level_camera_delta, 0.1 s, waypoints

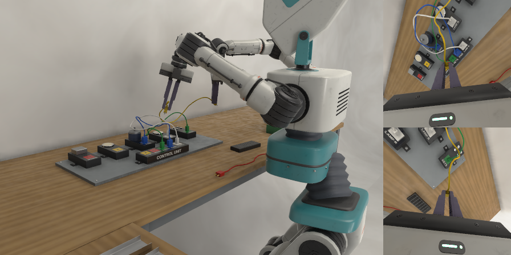R 111 263 1536, -1 92 39, -3 -39 92, 12. L -93 262 1338, -26 96 -2, 96 26 3, 12. Base. Camera 474, 1 25 97, 100 -3 0

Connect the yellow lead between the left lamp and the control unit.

R498500499501499499488 L499500499500500500488 B500500566
